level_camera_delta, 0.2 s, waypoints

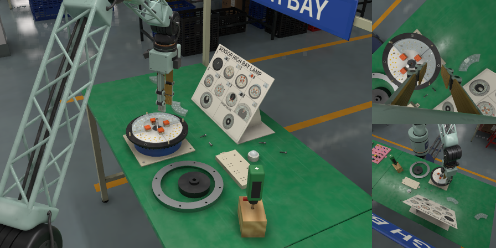R -90 768 1353, -4 100 3, 39 -1 92, 52. Camera 913, 0 54 84, 100 1 0

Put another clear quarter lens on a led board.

R520520590497541499504
